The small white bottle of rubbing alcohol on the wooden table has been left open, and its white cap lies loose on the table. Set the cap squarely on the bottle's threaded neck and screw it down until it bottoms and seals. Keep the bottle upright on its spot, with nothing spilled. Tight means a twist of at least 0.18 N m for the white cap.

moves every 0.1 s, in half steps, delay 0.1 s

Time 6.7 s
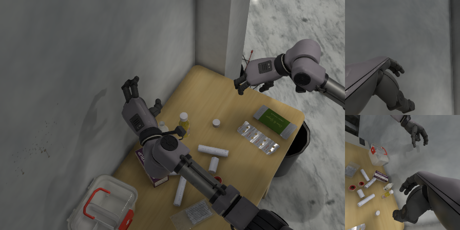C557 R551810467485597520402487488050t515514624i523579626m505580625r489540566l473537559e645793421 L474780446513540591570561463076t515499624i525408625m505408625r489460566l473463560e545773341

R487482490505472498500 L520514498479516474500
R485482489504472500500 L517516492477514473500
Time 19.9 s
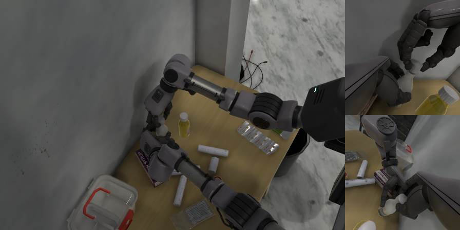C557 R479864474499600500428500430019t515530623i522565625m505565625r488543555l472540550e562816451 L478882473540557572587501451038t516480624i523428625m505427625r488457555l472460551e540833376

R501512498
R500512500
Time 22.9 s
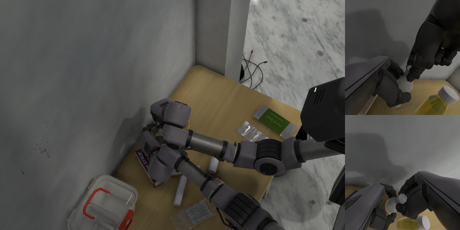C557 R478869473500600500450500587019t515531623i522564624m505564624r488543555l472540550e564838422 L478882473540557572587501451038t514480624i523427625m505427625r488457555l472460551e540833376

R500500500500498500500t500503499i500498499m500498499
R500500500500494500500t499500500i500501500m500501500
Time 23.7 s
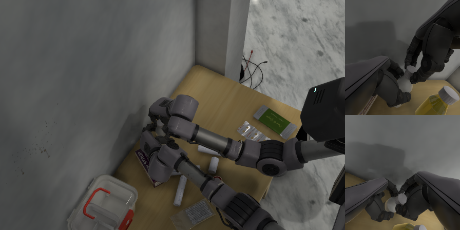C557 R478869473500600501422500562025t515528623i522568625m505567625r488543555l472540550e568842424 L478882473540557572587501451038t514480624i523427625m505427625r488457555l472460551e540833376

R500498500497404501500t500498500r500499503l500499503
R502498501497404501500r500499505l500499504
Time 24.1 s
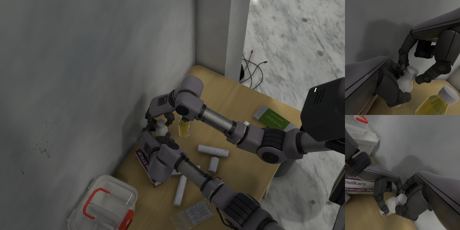C557 R478869474500600501400500498028t514525623i522569625m505568625r488542558l472539553e569841436 L478882473540557572587501451038t514480624i523427625m505427625r488457555l472460551e540833376

R502498501497426501500r500499505l500499504
R502500501497442501500i500501501r500499504l500499503
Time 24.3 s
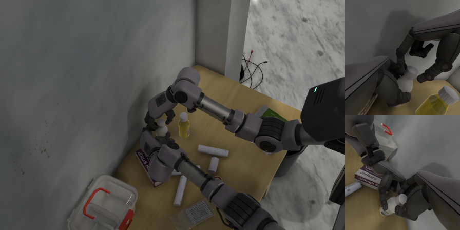C557 R478869474500600501406500465029t515524624i522569625m505569625r488542561l473539556e567835443 L478882473540557572587501451038t514480624i523427625m505427625r488457555l472460551e540833376

R500500500498450499500r500499503l500499502
R500498500498458499500
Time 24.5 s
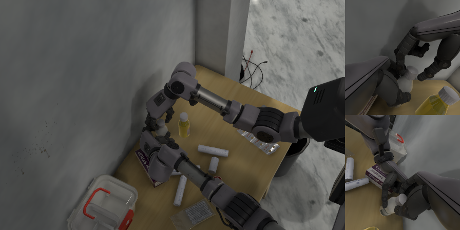C557 R478869474499600501416500445030t515524624i522569625m505569625r489541564l473538558e565828447 L478882473540557572587501451038t514480624i523427625m505427625r488457555l472460551e540833376

R502498501500476500500
hold
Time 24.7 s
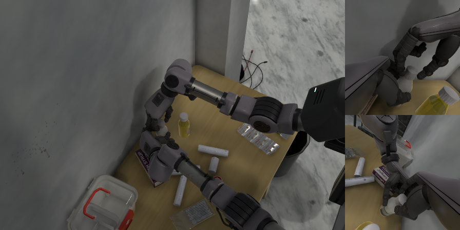C557 R478869474500600500426500432030t515524624i522570626m505569625r489540566l473538559e562818450 L477882473540557572587501451038t514480624i523427625m505427625r488457555l472460551e540833376

hold
Lt504466489i499519495m500517495
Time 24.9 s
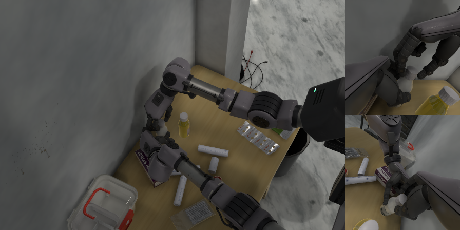C557 R479869474500600500429500430030t515524624i522570626m505569625r489540566l473537559e562815451 L477882473540557572587501451038t514479624i523427625m505427625r488457555l472460551e540833376

Rt500503500i500496500m500497500
R501500498498502499500t500505500i499494500m500495500
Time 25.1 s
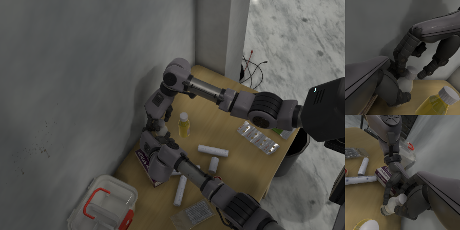C557 R478869474500600500429500430030t515524624i522570626m505569625r489540566l473537559e562815451 L477882473540557572587501451038t514480624i523427625m505427625r488457555l472460551e540833376

R501500498498504499500t500505500i499493500m500494500
R500500500500504500500t500505500i499494500m500497500
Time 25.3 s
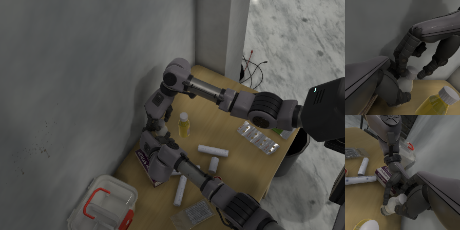C557 R478869474500600500428500430025t515527624i522567626m505567626r489540566l473537559e562815451 L477882473540557572587501451038t515480624i523427625m505427625r488457555l472460551e540833376

R502500501500504500500t500504499i500496499m500497499
R503502499500504500500t501517494i499491496m500492496r500500498l500500499
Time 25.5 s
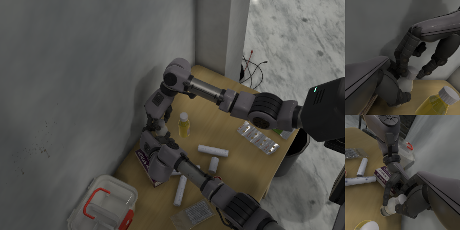C557 R478869474500600500427500431022t515528625i522565626m505565626r489540566l473537559e562816451 L477882473540557572587501451038t515480624i523427625m505427625r488457555l472460551e540833376

R502502501500516500500t503529489i499485494m500486493r500500497l500500497
R500500500500538500500t504530488i499483494m500485493
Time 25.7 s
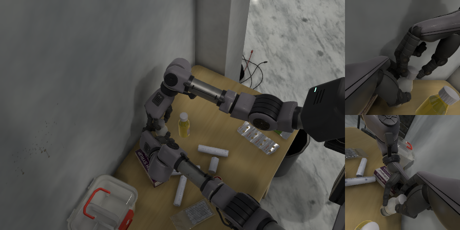C557 R478869474500600500426500432021t515529624i522564626m505565626r489540565l473537559e562818450 L478882473540557572587501451038t515480624i523427625m505427625r488457555l472460551e540833376

R501500498500558500500t505532487i499482494m500484493r500500497
R501502498500572500500t505532486r500500497l500500498
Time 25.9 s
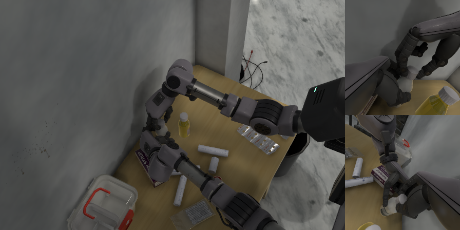C557 R478869474500600500419500442019t514530624i522564625m505565625r489540563l473537557e564825449 L477881473540557572587501451038t515479624i523427625m505427625r488457555l472460551e540833376

R499502497500584500500l500500498
R498502499500594500500t504531487r500500497l500500498
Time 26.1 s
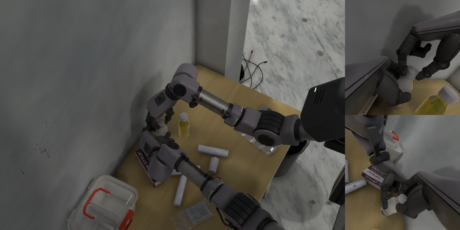C557 R478869474500600500407500464019t515530624i522564625m505565625r489540561l473537556e567835444 L478881473540557572587501451038t515479624i523427625m505427625r488457555l472460551e540833376

R501502498501598498500t504527489i499484494m500485494l500501498
R501502498503598499500t503524491i499485495m500487495r500501497l500501498
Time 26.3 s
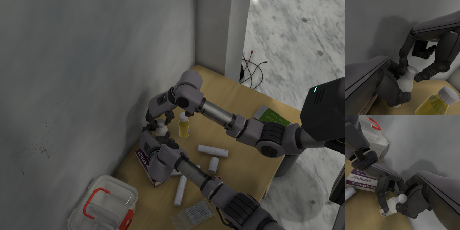C557 R478869474500600499400500498019t515531624i522564626m505565625r489540560l473537555e569841437 L478881473540557572587501451038t515479624i523427625m505427625r488457555l472460551e540833376

R500502500503598499500i499486495l500501498
R498502499501596498500t503523492m500488495r500501498l500501498
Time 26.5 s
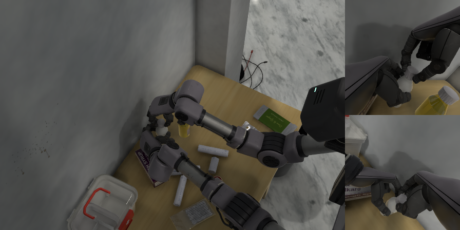C557 R478869474500600499406500533019t515530624i522564626m505565625r488540558l473538553e569843430 L478881473540557572587501451038t515480624i523427625m505427625r488457555l472460551e540833376

R500502500501600498500r500501499
R500502500503582499500r500501499l500501499
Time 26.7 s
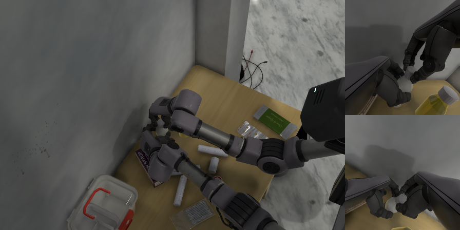C557 R478869474500600499422500563019t515530624i522564625m505565625r488541557l473539552e568842425 L478881473540557572587501451038t515480624i523427625m505427625r488457555l472460551e540833376

R501500498503542499500t504524491r500502499l500501499
hold
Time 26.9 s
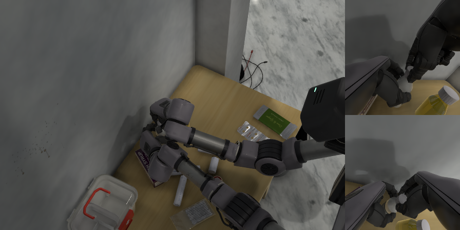C557 R478869474500600500446500584019t515530624i522564625m505565625r488542556l472539551e565839423 L478882473540557572587501451038t515480624i523427625m505427625r488457555l472460551e540833376

Rt504526490i499485495m500487494
R502500501500500500500t503527489i499484495m500486494
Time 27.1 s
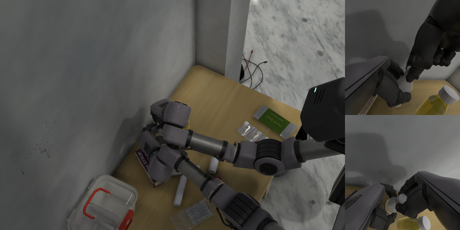C557 R478869474500600500450500587019t515530624i522564625m505565625r488543556l472540551e564838422 L478882473540557572587501451038t515480624i523427625m505427625r488457555l472460551e540833376

Rt502516495i499491497m500492497
R502500501500498500500t500501500i500499500m500499500
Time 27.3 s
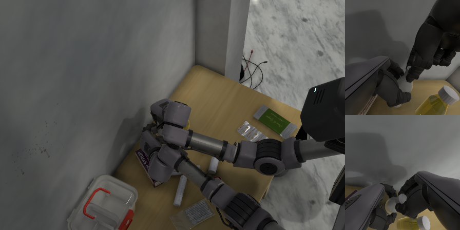C557 R478869474500600500450500587019t515530624i522564625m505565625r488543556l472540551e564838422 L478882473540557572587501451038t515480624i523427625m505427625r488457555l472460551e540833376

R502500501500494500500t500499500i500501500m500501500
R502500501500488500500
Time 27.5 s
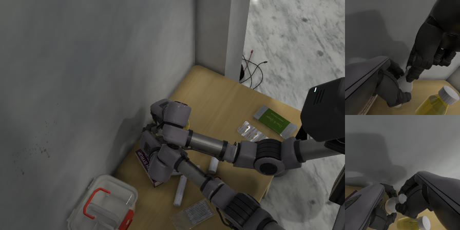C557 R478869474500600500450500587020t516529624i522564626m505565625r488543556l472540551e564838422 L478882473540557572587501451038t515480624i523427625m505427625r488457555l472460551e540833376

R503502499500468500500t500500499i500501500m500501500
R503502499500438500500t500499500m500501500
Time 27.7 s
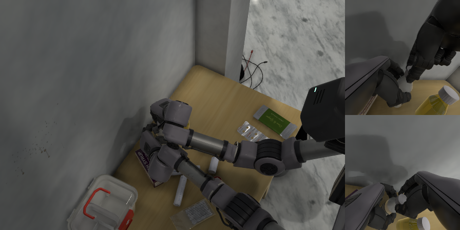C557 R478869474500600500447500585023t516528624i522566626m505566625r488543556l472540551e565838423 L478882473540557572587501451038t515480624i523427625m505427625r488457555l472460551e540833376

R503502499500414500500t500496500i500504500m500505500
R502500501500404500500i500504499m500504500
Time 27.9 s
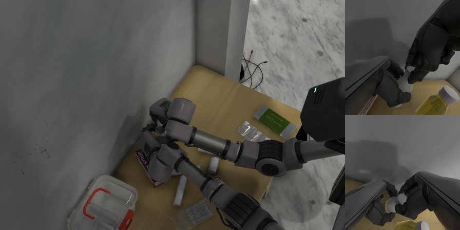C557 R478869474500600500431500573024t516527624i522567626m505566625r488543556l472540551e567841423 L478882473540557572587501451038t515480624i523427625m505427625r488457555l472460551e540833376

R502498501500402500500m500502500
R500498500497402501500i500501500r500498504l500499503
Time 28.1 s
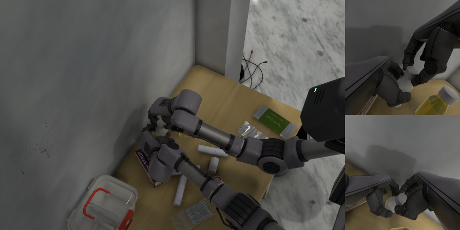C557 R478870474500600501411500545029t516525624i522569626m505570625r488543556l472540551e569843427 L478882473540557572587501451038t515480624i523427625m505427625r488457555l472460551e540833376

R500500500497402501500r500499505l500499504
R502500501497402501500t499500500i500499500r500499505l500499505
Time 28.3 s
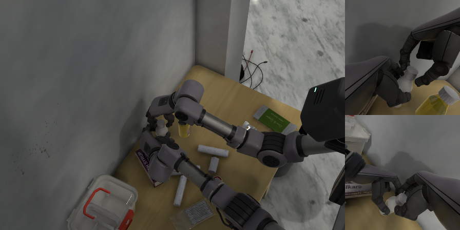C557 R478869474500600501401500512031t516524624i523570625m505570625r488543556l472540551e569842433 L478882473540557572587501451038t515480624i523427625m505427625r488457555l472460551e540833376

R502498501497412501500r500499505l500499505
R500496500497430501500r500499505l500499504
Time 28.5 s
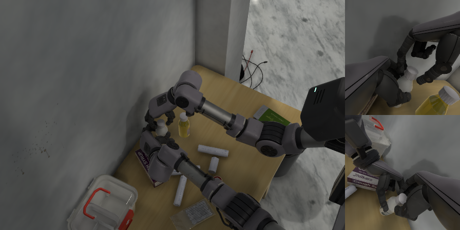C557 R478870474500600501403500477031t516524624i523570626m505570625r488542560l473539554e568838441 L478882473540557572587501451038t515480624i523427625m505427625r488457555l472460551e540833376

R501498498498444499500r500499504l500499503
R501500498498448499500r500499503
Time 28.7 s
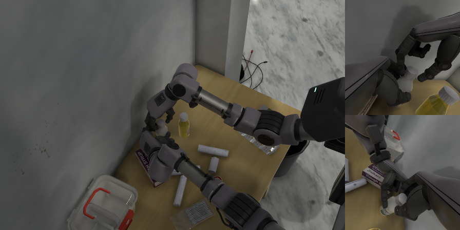C557 R478869474500600500412500452030t515524624i522569625m505570625r489541563l473538558e566831446 L477882473540557572587501451038t515480624i523427625m505427625r488457555l472460551e540833376

R501500498499462502500
R500498500499482502500l500500501
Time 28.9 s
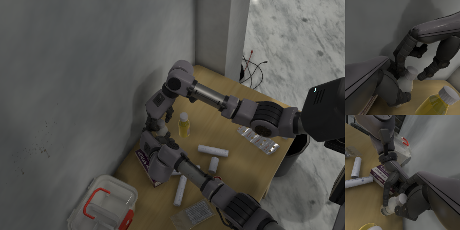C557 R479870474500600500423500436030t515524624i522569625m505570625r489541565l473538559e563821449 L478882473540557572587501451038t515480624i523427625m505427625r488457555l472460551e540833376

R503502499
hold
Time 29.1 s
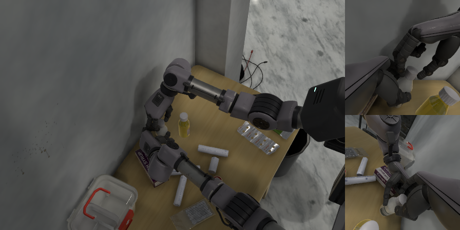C557 R478869474499600500428499430030t515524624i522569625m505570625r489540566l473538559e562816451 L477882473540557572587501451038t515480624i523427625m505427625r488457555l472460551e540833376

hold
Rt500503500i500497500m500496500
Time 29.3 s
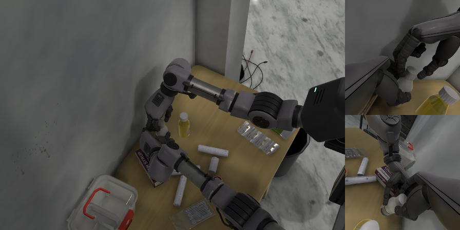C557 R478869474499600500428499430030t515524624i522569625m505570625r489540566l473538560e562815451 L477882473540557572587501451038t515480624i523427625m505427625r488457555l472460551e540833376

R501500498500502500500t500504500i500496500m500495500
Rt500504500i500496500m500495500
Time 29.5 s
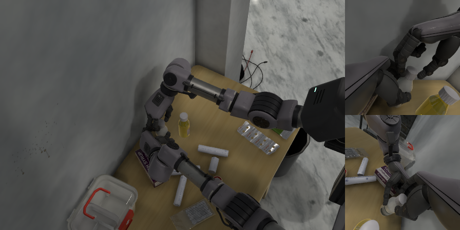C557 R478869474499600500428499430029t515525624i522569625m505569626r489540566l473538560e562816451 L477882473540557572587501451038t515480624i523427625m505427625r488457555l472460551e540833376

R501502498500504500500t500504500i500496500m500494499
R502502501501506498500t500504500i500495500m500500499
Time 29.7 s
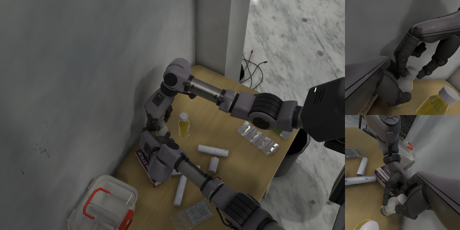C557 R478869474499600500428499431024t515527624i522566625m505566626r489540566l473538560e562817451 L478882473540557572587501451038t515480624i523427625m505427625r488457555l472460551e540833376

R502502501501510498500t501506498i500497499m500496498
R500502500500532500500t502518494i499492497m500490496r500500497l500500498
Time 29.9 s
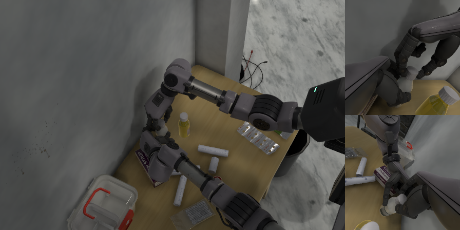C557 R478869474500600500426500432022t515528624i522565626m505565626r489540566l473538560e562818450 L478882473540557572587501451038t515480624i523427625m505427625r488457555l472460551e540833376

R501502498500556500500t504528489i499486495m500484494
R503502497500572500500t503523492i499488496m500487495r500500497l500500497
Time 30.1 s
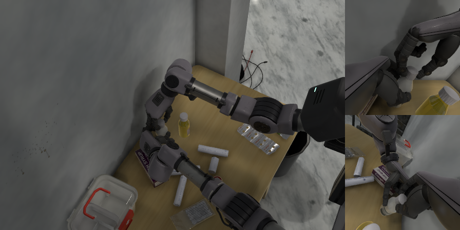C557 R478869474500600500420500440021t515529624i522565625m505565625r489540566l473538559e564824449 L477881473540557572587501451038t515480624i523427625m505427625r488457555l472460551e540833376

R502502496500584500500t503526490i499486495m500486494r500500497
R500502500500592500500t503529488i499485495m500484493r500500497l500500498
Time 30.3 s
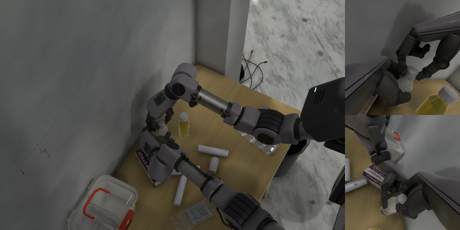C557 R478869474500600500408500462019t515530623i522565625m505564625r489540563l473538558e567834444 L478882473540557572587501451038t515480624i523427625m505427625r488457555l472460551e540833376

R501502498500598500500t504531487i499484494r500500497l500500498
R501502498500600500500r500500497l500500498
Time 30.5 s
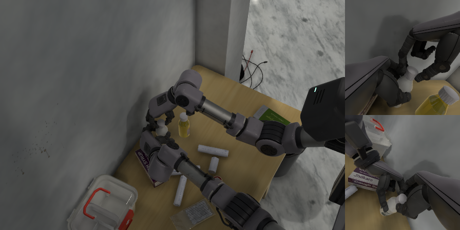C557 R478869474500600500400500493019t515530623i522564625m505564625r489540561l473538556e569840438 L478882473540557572587501451038t515480624i523427625m505427625r488457555l472460551e540833376

R499502497503600499500t504530487m500483492l500500498
R498502499503596499500r500501497l500501498
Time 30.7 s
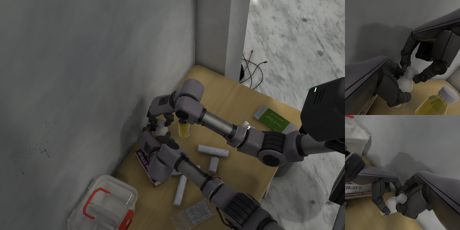C557 R478869474500600499404500529019t515531623i522564625m505564625r489540560l473538555e569843431 L478882473540557572587501451038t515480624i523427625m505427625r488457555l472460551e540833376

R498502499501598498500
R500502500503584499500l500501498
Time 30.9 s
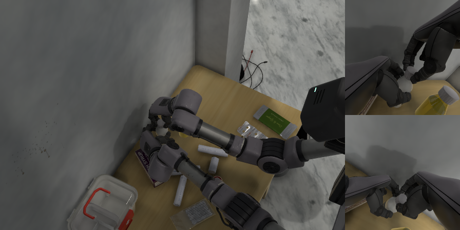C557 R478870474500600499420500560019t515531623i522564625m505564625r488540558l473538554e568843425 L478882473540557572587501451038t515480624i523427625m505427625r488457555l472460551e540833376

R500500500503550499500m500484493r500501499l500501498
hold
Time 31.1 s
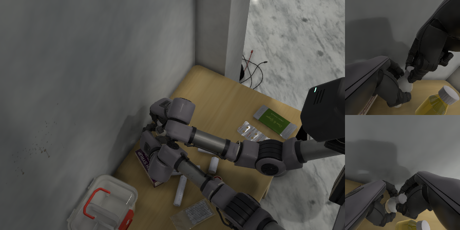C557 R478870474500600500443500582019t515531623i522564625m505564625r488541557l473539553e565839423 L478882473540557572587501451038t515480624i523427625m505427625r488457555l472460551e540833376

hold
R502500501500498500500t504527489i499486495m500485493r500501499l500501499
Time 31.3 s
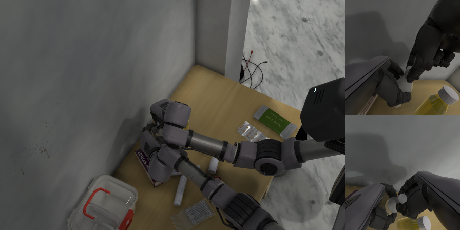C557 R478870474500600500450500587019t514531623i522564625m505564625r488542556l472539551e565838422 L478882473540557572587501451038t515480624i523427625m505427625r488457555l472460551e540833376

R502500501500496500500t502513496i499493498m500493497
R502500501500490500500t500499500i500501500m500500501r500499500l500500501
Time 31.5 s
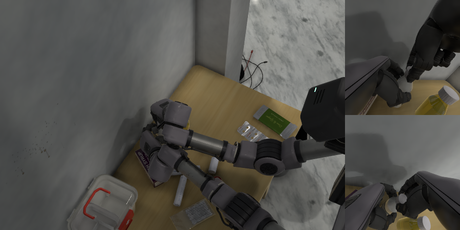C557 R478870474500600500450500586019t515531623i522564625m505564625r488542556l472540551e565838422 L478882473540557572587501451038t515480624i523427625m505427625r488457555l472460551e540833376

R502502501500478500500m500501500r500499501l500499501
R503502499500448500500t499500500m500501500
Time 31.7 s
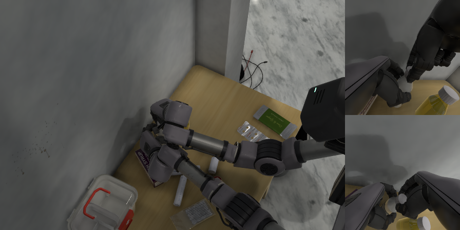C557 R478869474500600500447500585020t515529624i522565625m505564625r488542556l472540551e565838423 L478882473540557572587501451038t515480624i523427625m505427625r488457555l472460551e540833376

R503502499500416500500t499500500i500501500m500501500
R503500499500398500500t499499500i500501500m500502500
